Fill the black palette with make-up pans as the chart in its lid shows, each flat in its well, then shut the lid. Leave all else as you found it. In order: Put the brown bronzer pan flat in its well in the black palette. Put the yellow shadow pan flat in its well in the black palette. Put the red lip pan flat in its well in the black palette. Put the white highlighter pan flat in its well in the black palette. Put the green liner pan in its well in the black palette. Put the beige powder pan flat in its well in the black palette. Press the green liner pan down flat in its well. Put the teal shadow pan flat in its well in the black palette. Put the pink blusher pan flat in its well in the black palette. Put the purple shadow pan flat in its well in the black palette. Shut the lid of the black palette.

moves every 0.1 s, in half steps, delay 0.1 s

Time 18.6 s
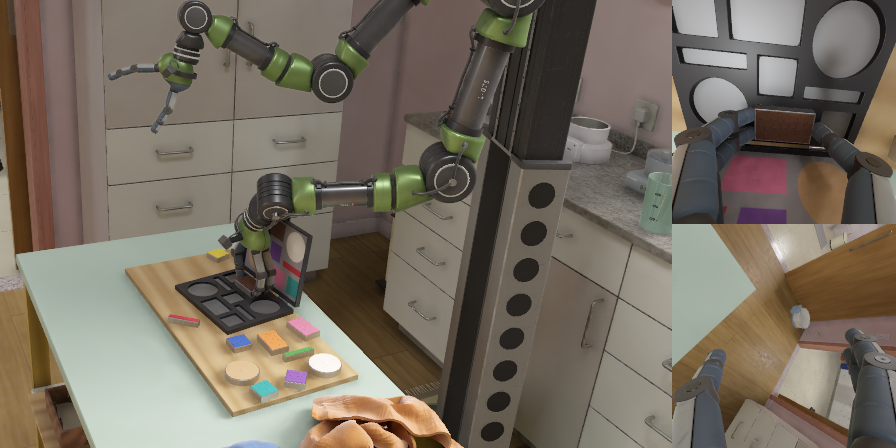C524 R391630690424564486435425511126t500425646i512574647m488574647e501614715 L466705624500600500437500577059t500538645i512462646m488462646e562631616

hold
L502494500
L502484500
L502476500
L502474500
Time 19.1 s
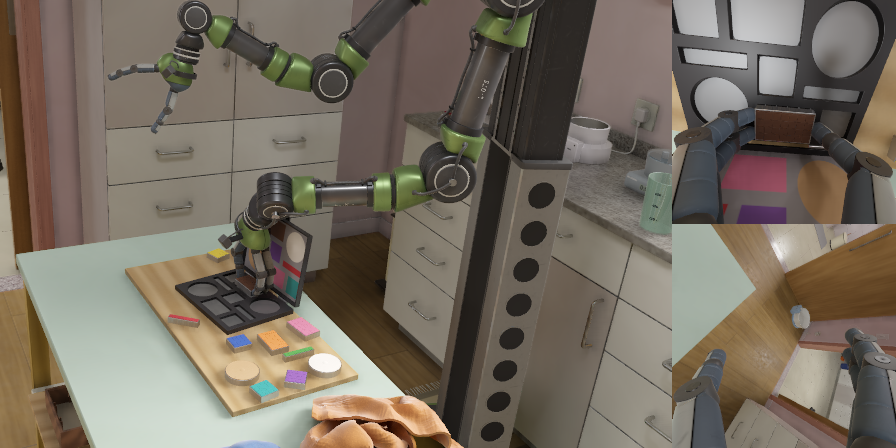C524 R391630690424564486435425511126t500425646i512574647m488574647e501614715 L466703624500600500437500577059t500538645i512462646m488462646e563631617

L502480500
L502486500
hold
L500496500
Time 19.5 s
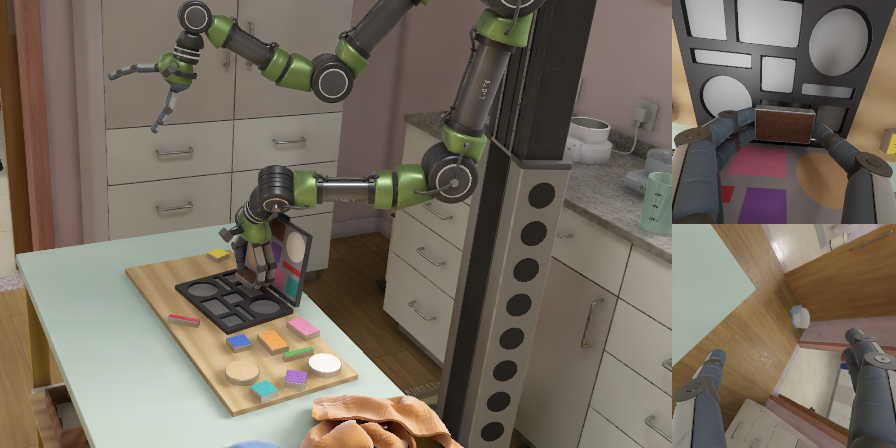C524 R391629690424564486435425511126t500425646i512574647m488574647e501614715 L467700624500600500437500577059t500538645i512462646m488462646e563631617

hold
hold
hold
L502514500
L502526500
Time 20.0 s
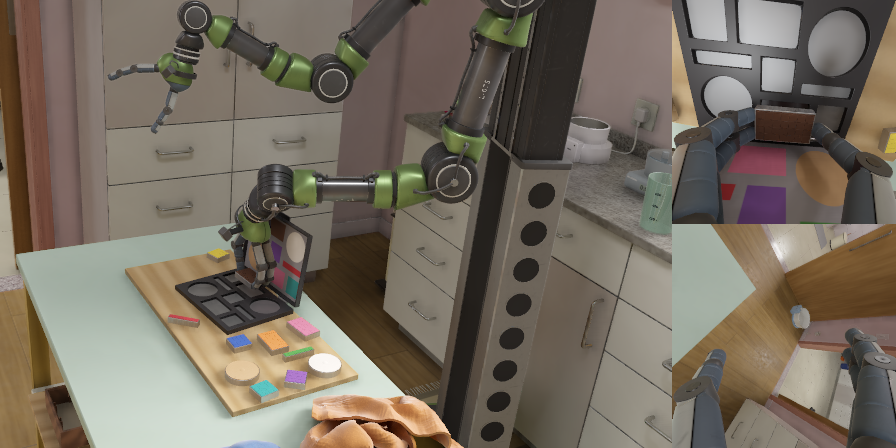C524 R391630690424564486435425511126t500425646i512574647m488574647e501614715 L466700624500600500437500577059t500538645i512462646m488462646e563631617

L502534500
L500530500
L502520498
hold
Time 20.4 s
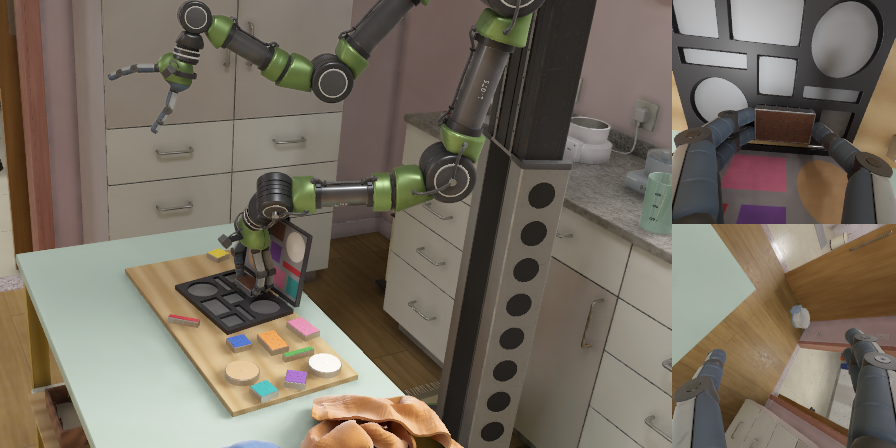C524 R391630690424564486435425511126t500425646i512574647m488574647e501614715 L466705624500600500437500577059t500538645i512462646m488462646e562631616

hold
L502504500
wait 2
L502502500t500496500i500504500m500504500
Lt500501500i500501500m500501500
Lt500501500i500498500m500498500
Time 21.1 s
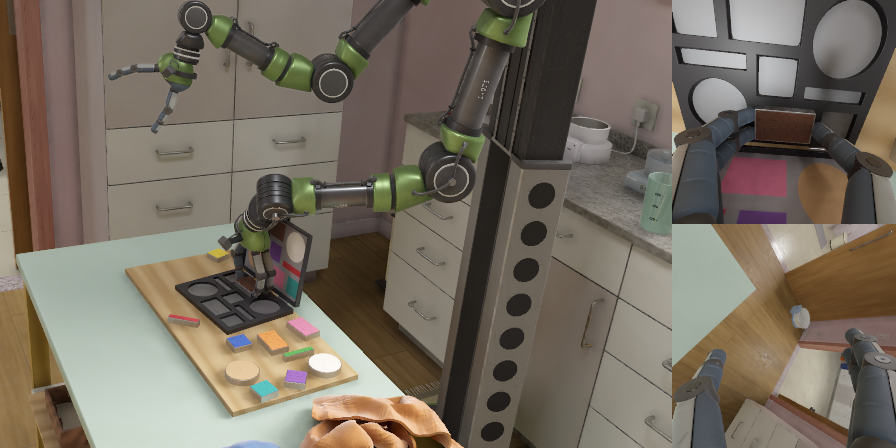C524 R391630690424564486435425511126t500425646i512574647m488574647e501614715 L466705624500600500437500577059t500539645i512462647m488462647e562631616

L502500500t500502500i500497500m500497500
L502484500
L500466502
L492454511t500501500
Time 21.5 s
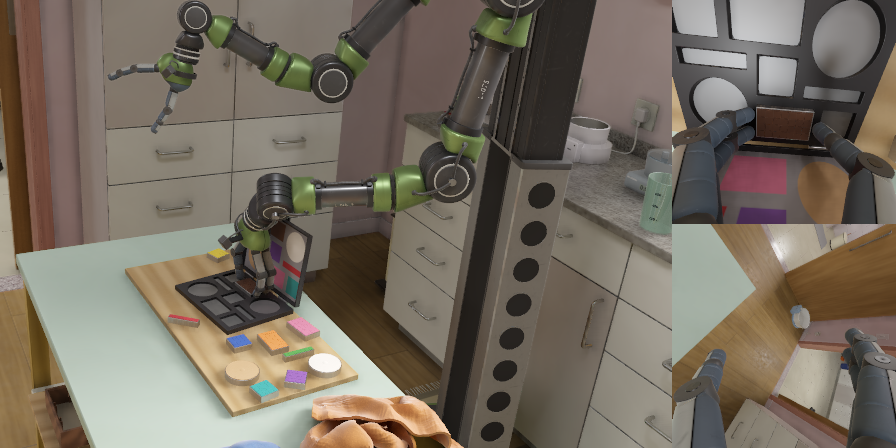C524 R391630690424564486435425511126t500425646i512574647m488574647e501614715 L466703624500600500437500577064t500541645i512460647m488460647e562631617

L481456525t500501500
L457470550502498500500
L435484574
L417496595502498498500
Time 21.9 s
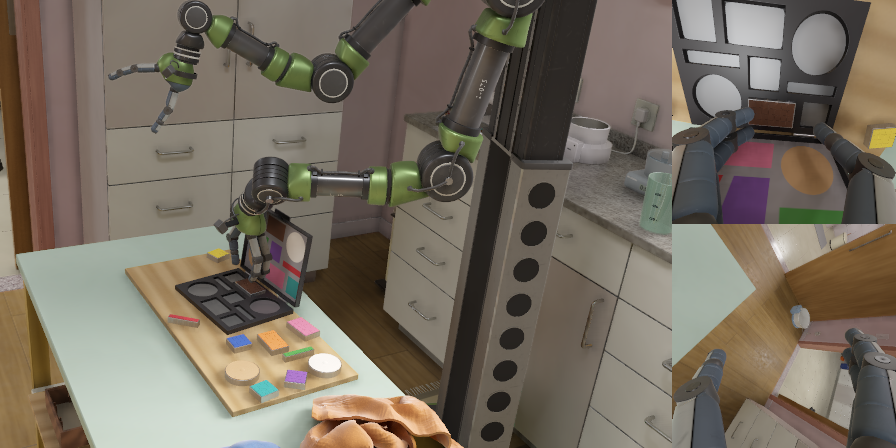C524 R391629690424564486435425511126t500425646i512574647m488574647e501614715 L462697629500600500436500577065t500541645i512459647m488459647e561631617

L408500605502498498500
L409498610500496500500
L420492610500492500500
L446488601498484502500
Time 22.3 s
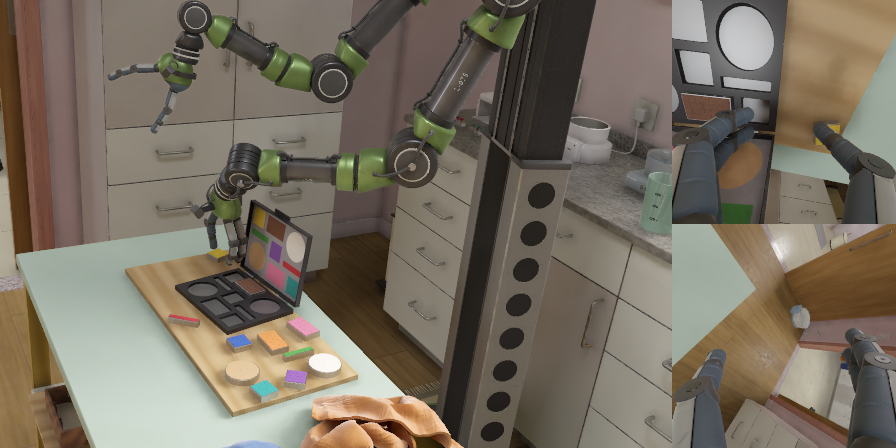C524 R391630690424564486435425511126t500425646i512574647m488574647e501614715 L446696648501600500434501576065t500542645i512459647m488459647e541625623

L473486590500478502500
L497500571500476502500
L510516551502478502500
L512536529500484502500
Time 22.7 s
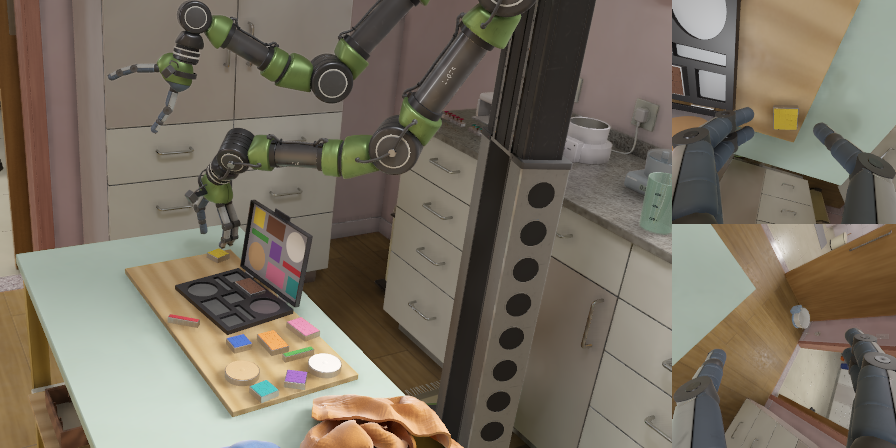C524 R391629690424564486435425511126t500425646i512574647m488574647e501614715 L443696661501600500426501567065t500542645i512459647m488459647e537623628

L510546512
L505538503
hold
hold
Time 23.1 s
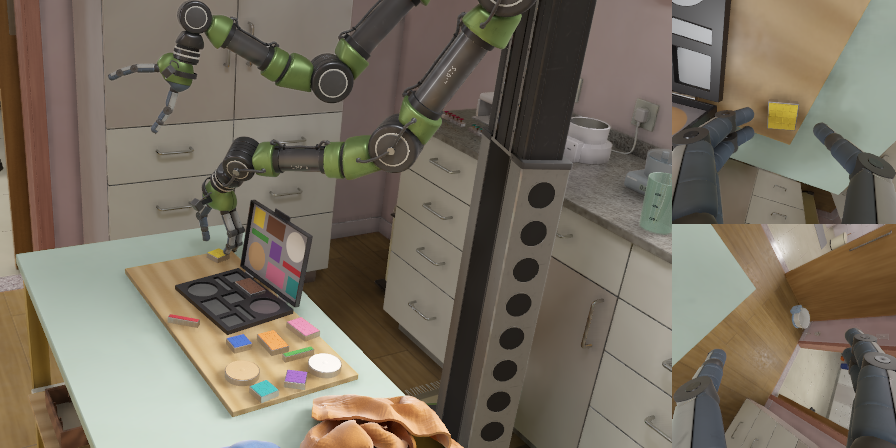C524 R391630690424564486435425511126t500425646i512574647m488574647e501614715 L444702663500600500423501564065t500542645i512459647m488459647e537622629

hold
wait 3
L500502498
hold
hold
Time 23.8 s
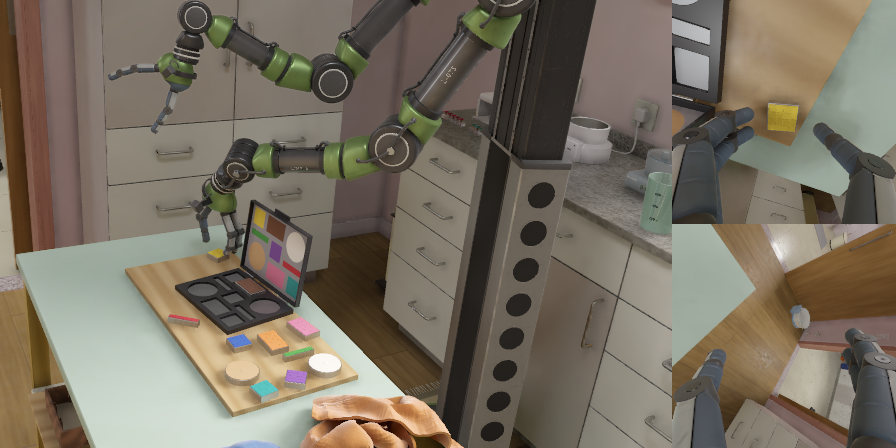C524 R391630690424564486435425511126t500425646i512574647m488574647e501614715 L443702663500600500423500564065t500542645i512459647m488459647e537622629

hold
L503502496t500496500i500504500m500504500
L503506495t500495500i500505500m500505500
L504512493t500495500i500505500m500505500
L503520495t500495500i500505500m500505500
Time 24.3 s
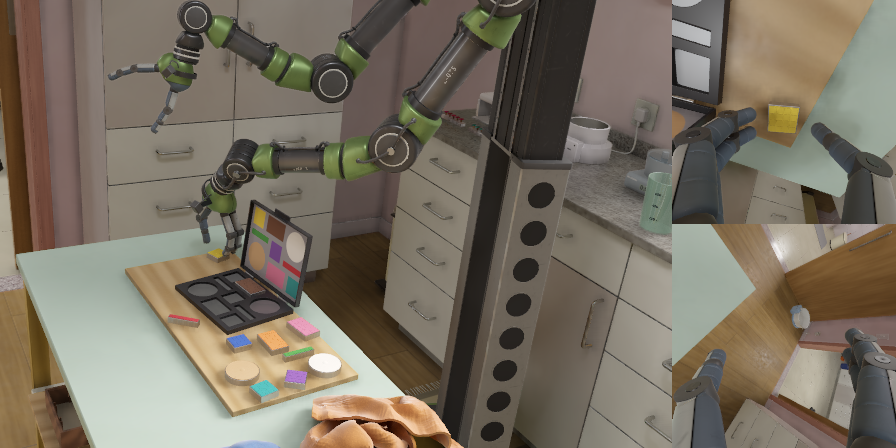C524 R391629690424564486435425511126t500425646i512574647m488574647e501614715 L444702662500600500423500564057t500537645i512463647m488463647e537622629

L502524498t500495500i500505500m500505500
L500524500t500495500i500505500m500505500
L500518500t500495500i500505500m500505500
L500512500t500495500i500505500m500505500
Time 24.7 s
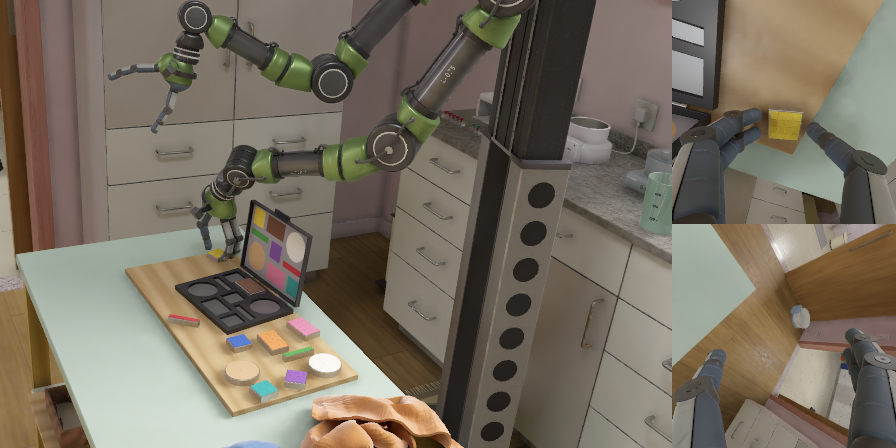C524 R391630690424564486435425511126t500425646i512574647m488574647e501614715 L444706662500600500423500564046t500532645i512469647m488469647e536622629

L502506498t500495500i500505500m500505500
L502500498t500495500i500505500m500505500
L504496499t500495500i500505500m500505500
L502488498t500495500i500505500m500505500
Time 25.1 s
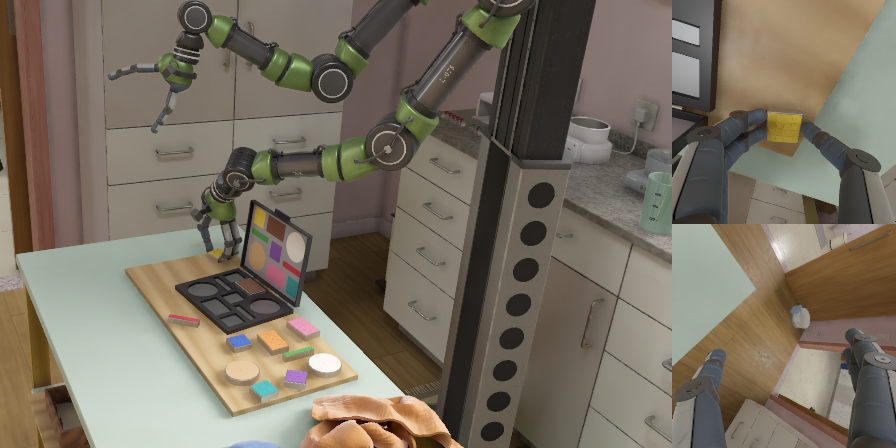C524 R391630690424564486435425511126t500425646i512574647m488574647e501614715 L444706662500600500423500564036t500527645i512474647m488474647e536622629

L502472500t500499500i500501500m500501500
L499456496500502500500t500496499i500503499m500503499
L497450475497508495500t500492497i500506498m500506498
L499454449495516493500t500491497i500507498m500507498
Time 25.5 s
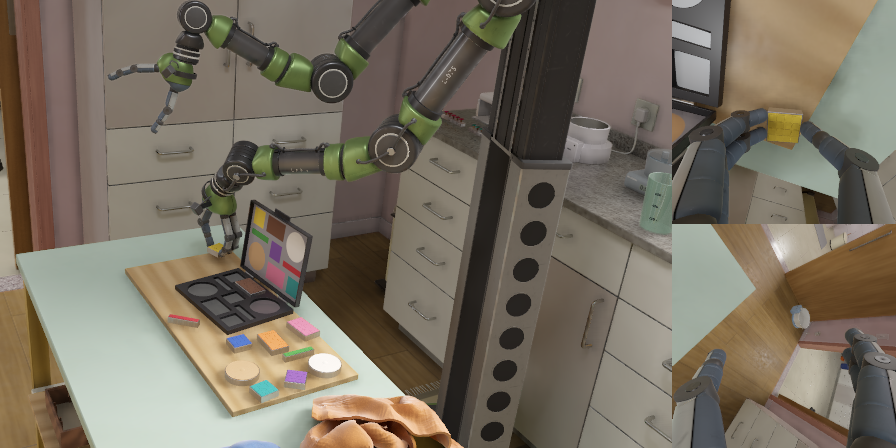C524 R391630690424564486435425511126t500425646i512574647m488574647e501614715 L443700661501600499424501565035t500526645i512474647m488474647e537623628

L520466416497522493500t500491497i500507498m500507498
L544476397501524496500
L570484392504522501500
L575486403505518505500
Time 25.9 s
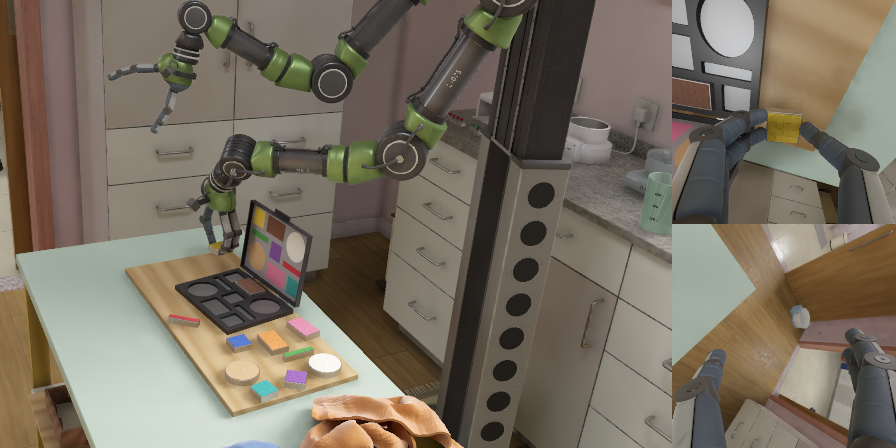C524 R391630690424564486435425511126t500425646i512574647m488574647e501614715 L448695646503600499433503574034t500525645i512474647m488475647e544626622

L562502427503512507500
L540518453
L519530477
L506530491
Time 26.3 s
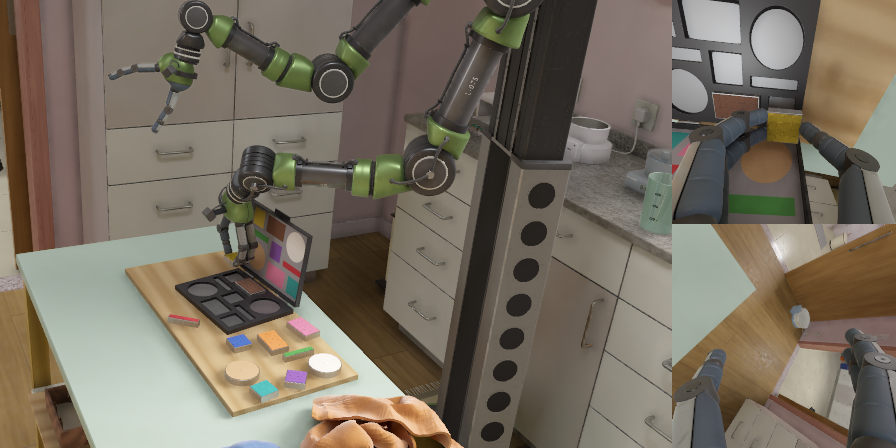C524 R391629690424563486435425511126t500425646i512574647m488574647e501614715 L457697636500600500437500577034t500525645i512474647m488474647e553629619

L502522498
L502512500
hold
hold
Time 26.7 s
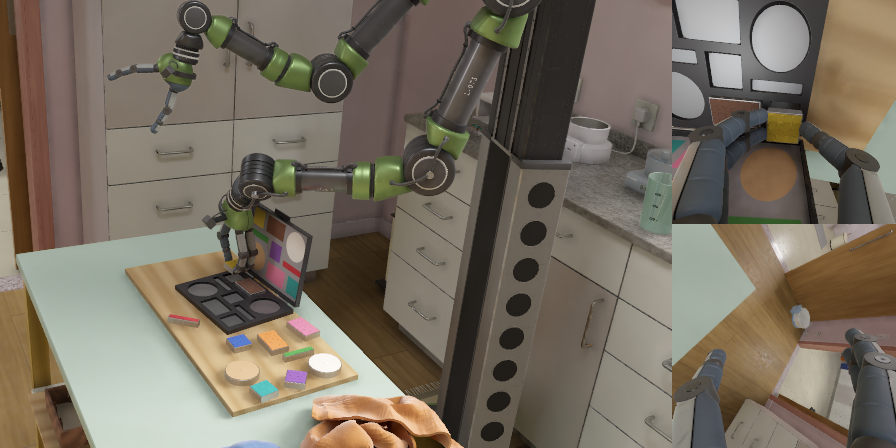C524 R391630690424564486435425511126t500425646i512574647m488574647e501614715 L457699636500600500437500577034t500525645i512474647m488474647e553629619

L502502500
hold
hold
hold
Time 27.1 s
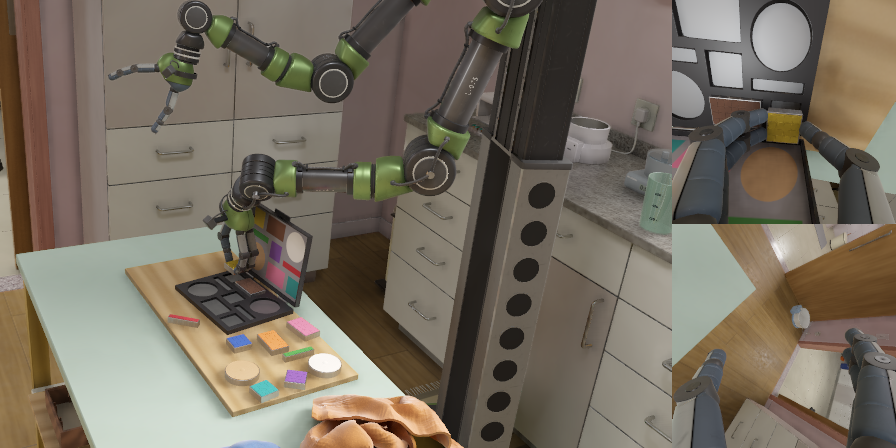C524 R391630690424564486435425511126t500425646i512574647m488574647e501614715 L457700636500600500436500577034t500525645i512474647m488474647e553629619

hold
L498512500495500497500
L496524499491500494500
L496530501491500492500
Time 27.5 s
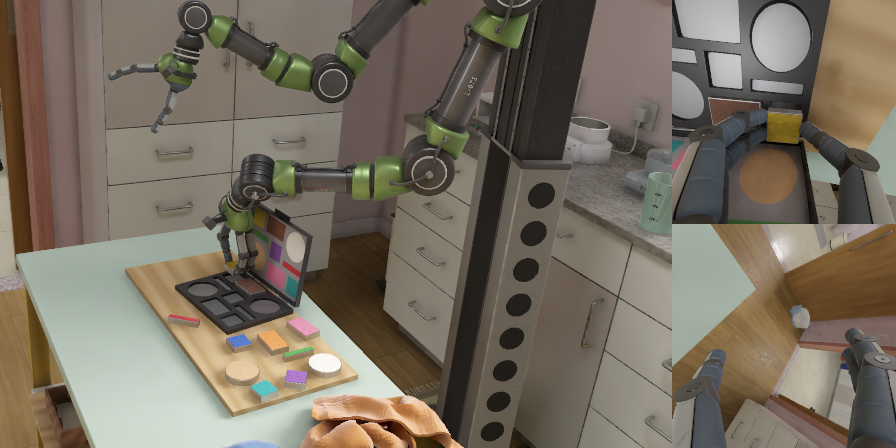C524 R391629690424564486435425511126t500425646i512574647m488574647e501614715 L456701636502600498436503577034t500525645i512474647m488474647e551629619

L498528500
L500518500
hold
L500502500500500502500
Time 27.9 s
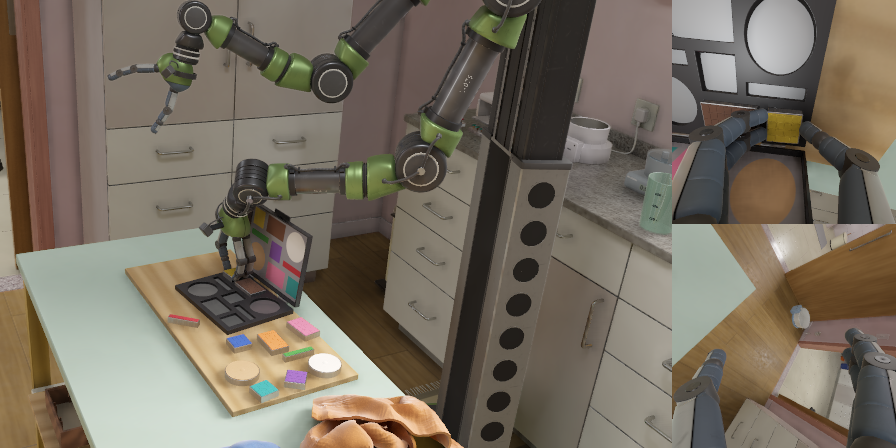C524 R391630690424564486435425511126t500425646i512574647m488574647e501614715 L456704636504600495437506577034t500525645i512475646m488475647e549628619

L502502498
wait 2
Lt500496499i500504499m500504499
L500500500t500499500i500500501m500500501
Lt500501500i500498500m500498500
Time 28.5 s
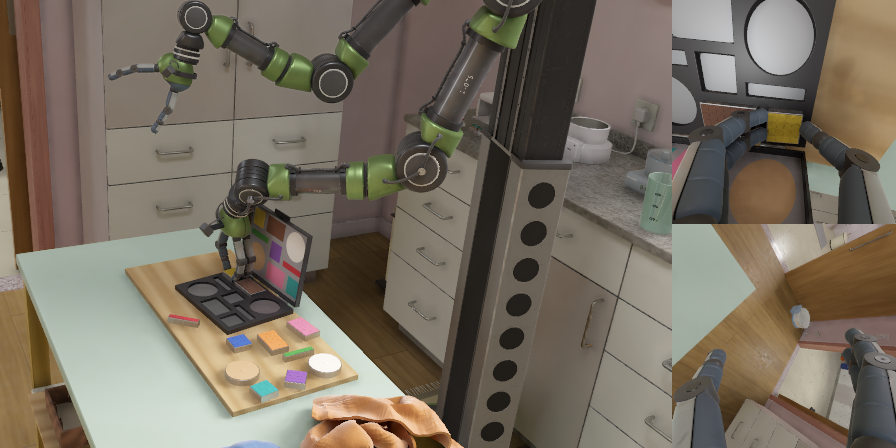C524 R391630690424564486435425511126t500425646i512574647m488574647e501614715 L456704636504600495437506577034t500526645i512475646m488475646e549628619

Lt500502500i500497500m500497500
L502496498
L502488498
L502478498
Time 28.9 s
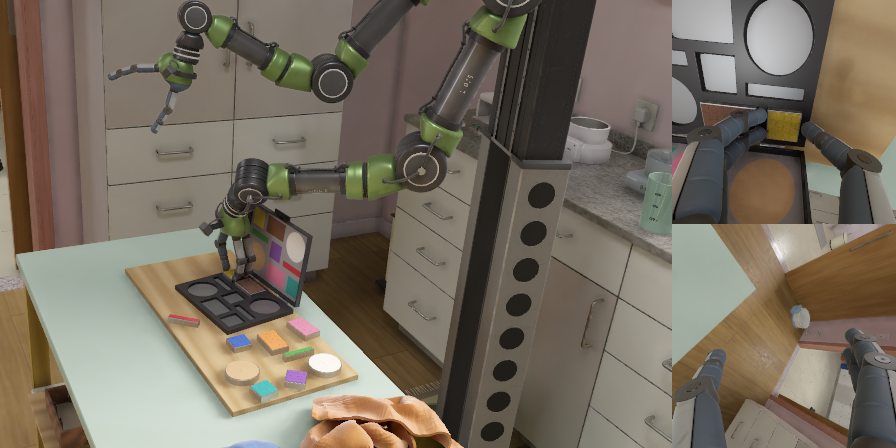C524 R391630690424564486435425511126t500425646i512574647m488574647e501614715 L456704636504600495437506577039t500528645i512472647m488472647e549628619

L502474500
L502480500t500501500
hold
hold
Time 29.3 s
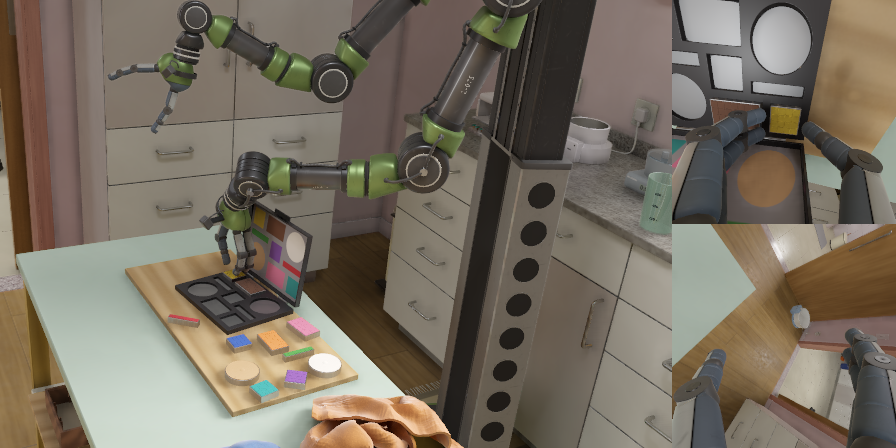C524 R391629690424564486435425511126t500425646i512574647m488574647e501614715 L456700636503600495437506577040t500529645i512472647m488472647e550628619

L502500500
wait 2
L498484491500496500500t500509500i500491500m500491500
L492468478500492500500t500517500i500483500m500483500
L480460449502478500500t500521500i500479500m500479500
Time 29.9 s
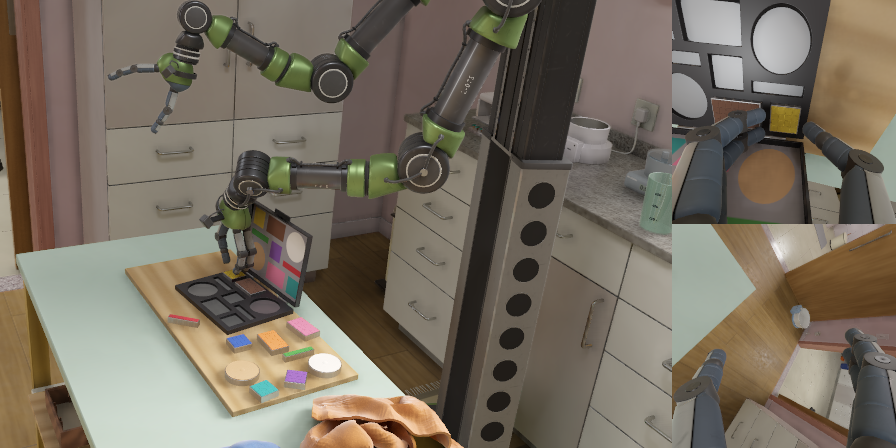C524 R391630690424564486435425511126t500425646i512574647m488574647e501614715 L455699636504600495436506577048t500533645i512468647m488468647e550628619

L469464416502464502500t500515500
L458476387504452503500
L453484372503446505500
L451488365503444505500
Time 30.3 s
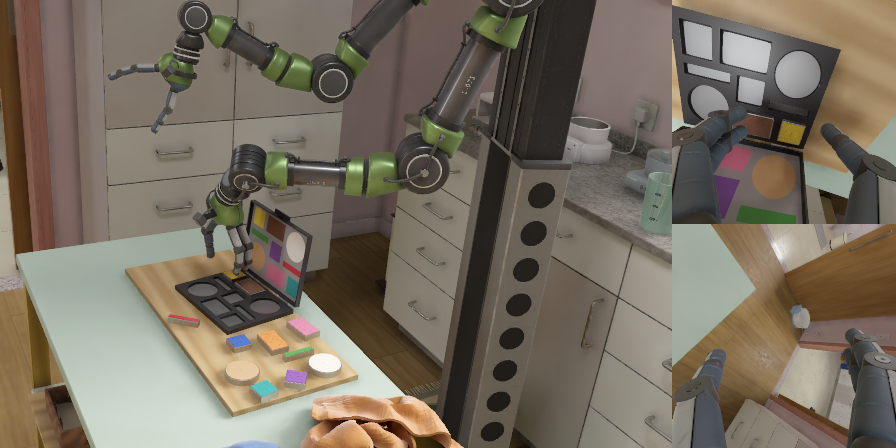C524 R391630690424564486435425511126t500425646i512574647m488574647e501614715 L450693622503600498422504562083t500551645i512450647m488450647e548627616

L451492363501444504500
L453496365501444504500
L457506374501448504500
L466528401499458504500
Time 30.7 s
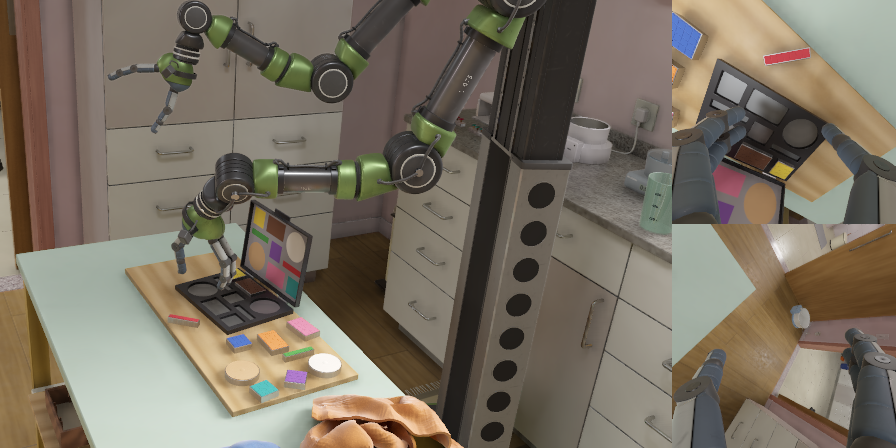C524 R391629690424564486435425511126t500425646i512574647m488574647e501614715 L442692600502600500406502535084t500551645i512450647m488450647e541625610

L476548430499470504500
L487556463
L495552483
L501536496
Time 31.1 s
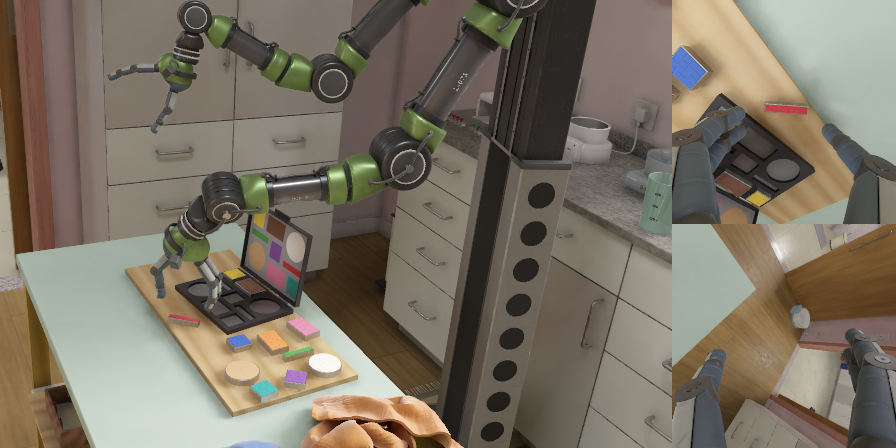C524 R391630690424564486435425511126t500425646i512574647m488574647e501614715 L438699589500600501402500518084t500551645i512450647m488450647e536622606

hold
hold
hold
hold
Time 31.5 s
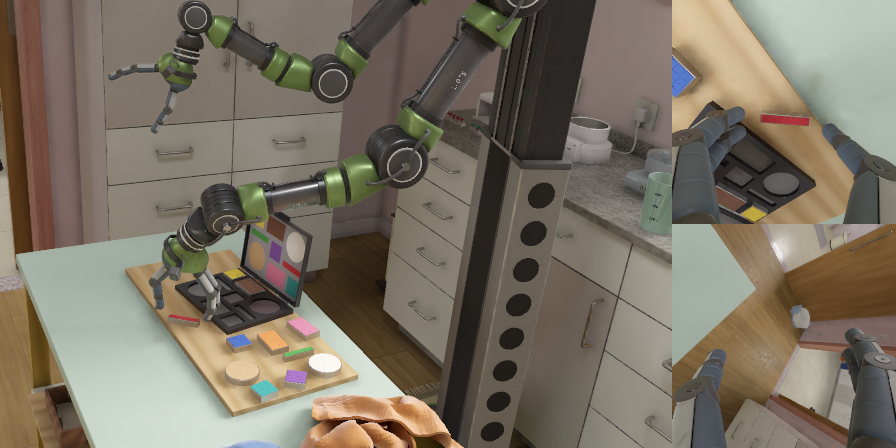C524 R391629690424564486435425511126t500425646i512574647m488574647e501614715 L438702588500600500402500518084t500551645i512450647m488450647e535622606

hold
L500512502t500495500i500504500m500504500
L500522502t500487500i500512500m500512500
L500528502i500512500m500512500
L500524500t500489500i500511500m500511500
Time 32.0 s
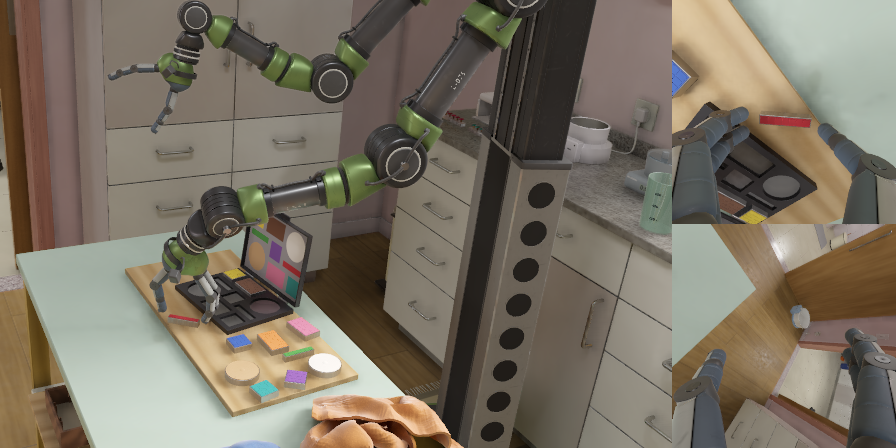C524 R391630690424564486435425511126t500425646i512574647m488574647e501614715 L437705588500600500402500518066t500542645i512459647m488459647e534621606

L500518500t500496500i500503500m500503500
Lt500494500i500504500m500504500
Lt500495499
L502504500t500492499i500506499m500506499
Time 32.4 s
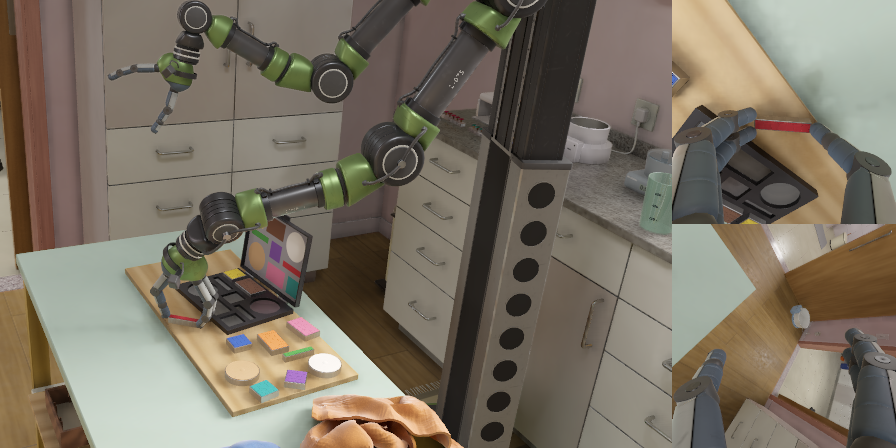C524 R391629690424564486435425511126t500425646i512574647m488574647e501614715 L437706588500600500402500518057t500537645i512463646m488463646e533620606

Lt500492499i500507499m500507499
Lt500491499i500508499m500508499
L502500500
L502490500
L504472501
L508452502500504500500
L529444510500518500500
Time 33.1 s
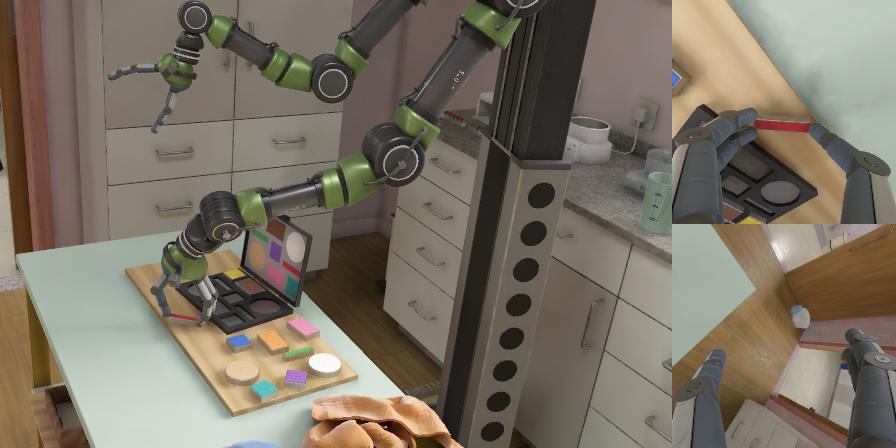C524 R391630690424564486435425511126t500425646i512574647m488574647e501614715 L437704588500600500402500518056t500536645i512463646m488463646e535621606

L555448522500538500500
L589462535500558500500
L610472541500574500500
L617480545500580500500
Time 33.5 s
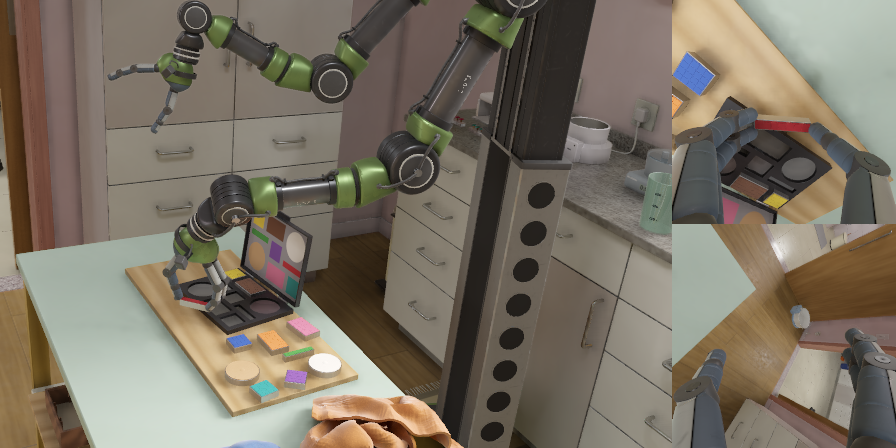C524 R391629690424564486435425511126t500425646i512574647m488574647e501614715 L446696592500600500408500539056t500536645i512463646m488463646e547627609

L612488542500578500500
L589508535500562500500
L562528525500544498500
L534536513502524498500
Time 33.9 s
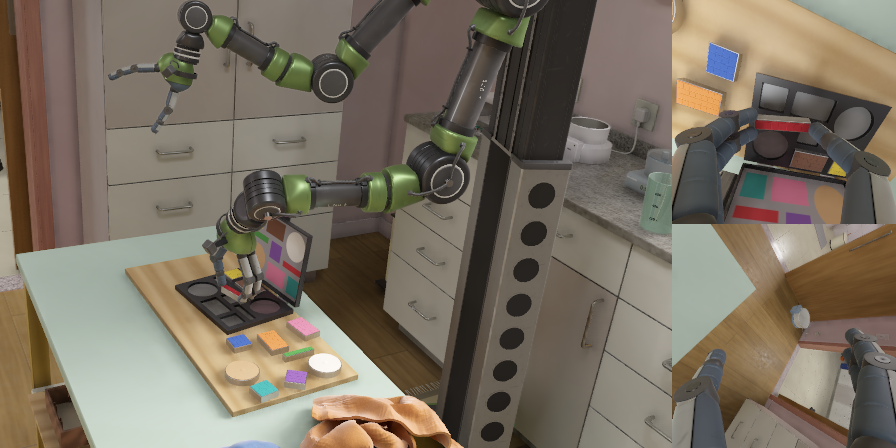C524 R391629690424564486435425511126t500425646i512574647m488574647e501614715 L464694599499600499431500573056t500536645i512463646m488463646e559630612

L515532505
L506522501
L502514500
hold
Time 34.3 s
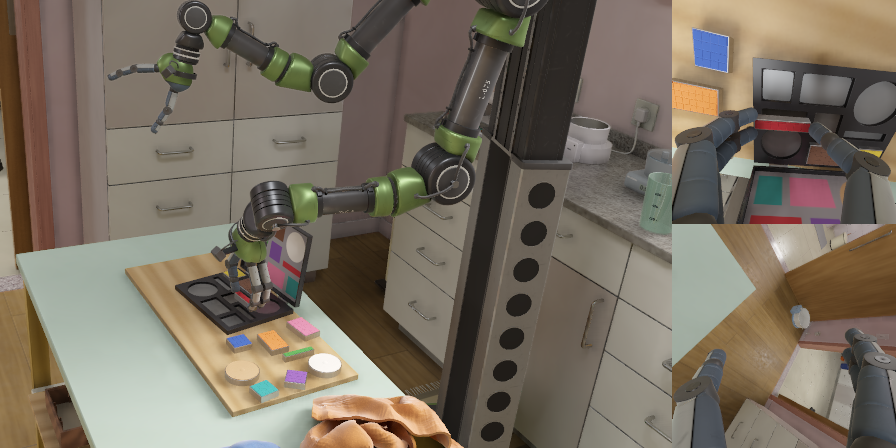C524 R391630690424564486435425511126t500425646i512574647m488574647e501614715 L466699600500600500437499577056t500536645i512463646m488463646e559630612

hold
hold
hold
L502510502
L503518505498502502500
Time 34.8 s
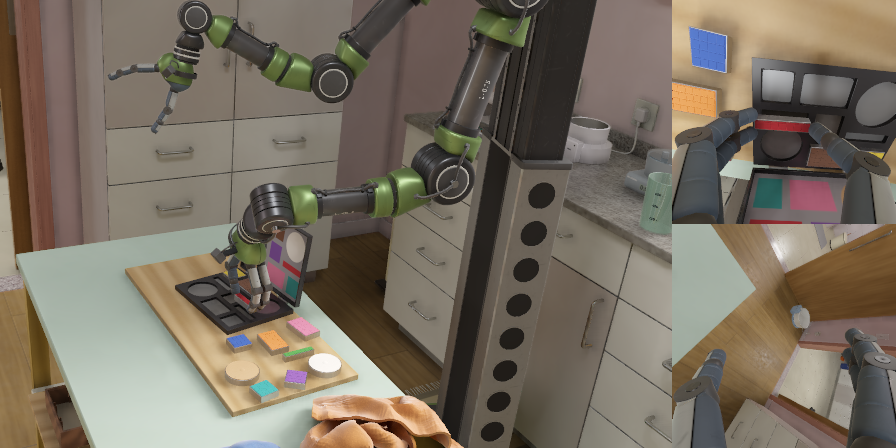C524 R391630690424564486435425511126t500425646i512574647m488574647e501614715 L466699600500600501437499577056t500536645i512463646m488463646e559630612

L503526505
L504526503
L502524502
L502518502
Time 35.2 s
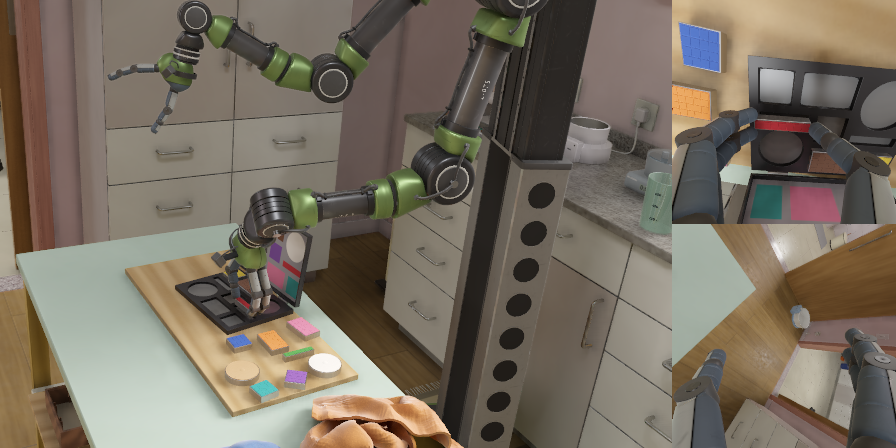C524 R391630690424564486435425511126t500425646i512574647m488574647e501614715 L466703600499600500437500578056t500536645i512463646m488463646e559630612

L502512500
hold
hold
hold
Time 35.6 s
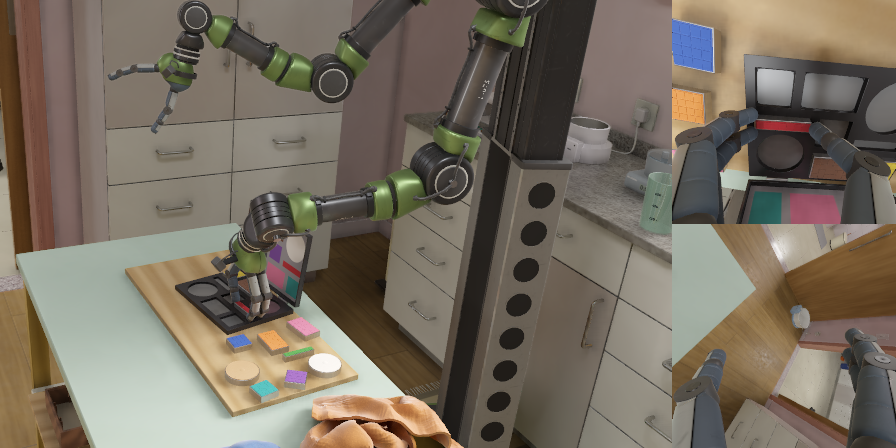C524 R391630690424564486435425511126t500425646i512574647m488574647e501614715 L466705600499600499437500578056t500537645i512464646m488464646e559630612

L502496500
L502490500
L502488500502500502500
hold
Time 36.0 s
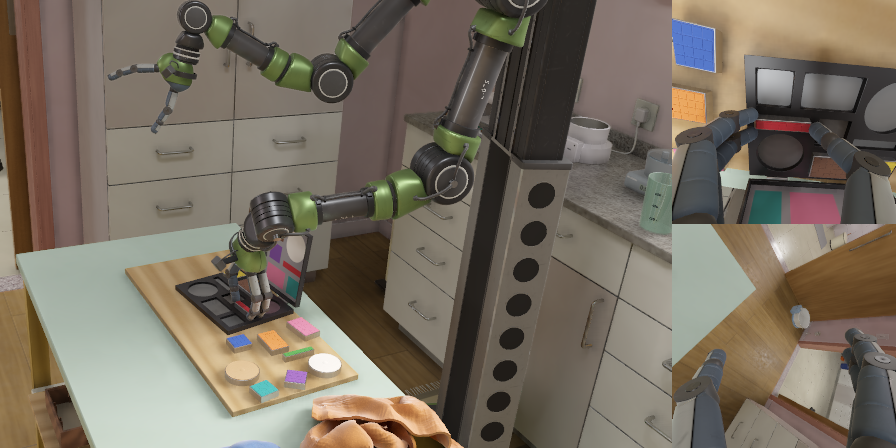C524 R391630690424564486435425511126t500425646i512574647m488574647e501614715 L466704600499600499437500578056t500537645i512464646m488464646e559630612

L504500501
L502508500500500502500
L502512500
L502512500
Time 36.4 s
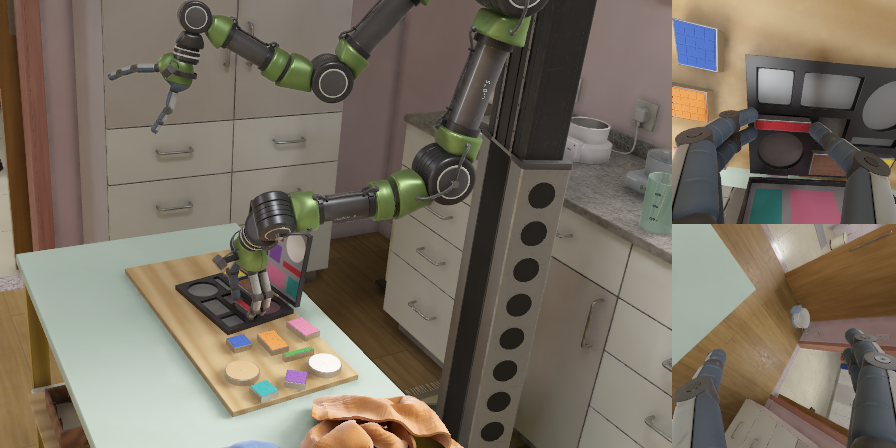C524 R391629690424564486435425511126t500425646i512574647m488574647e501614715 L467704600498600500437499578056t500537645i512464646m488464646e560630612

hold
hold
L502504500
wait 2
L502502500t500493499i500505500m500505500
